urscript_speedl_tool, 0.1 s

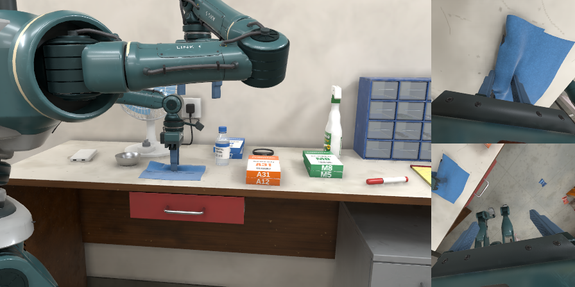R -42 75 906, 0 100 0, 72 0 -69, 110. L -134 348 1213, 1 100 -1, -4 -1 -100, 35. Base. Camera 469, 0 22 98, 100 -1 0

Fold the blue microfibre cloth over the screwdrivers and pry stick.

speedl(in_tool([0.000, 0.000, 0.000, 0.00, 0.00, 0.00]), a=5) # right
rq_move(0) # right
speedl(in_tool([0.000, 0.000, 0.000, 0.00, 0.00, 0.00]), a=5) # left
rq_move(181) # left
set_base([0.000, 0.000, 0.00])
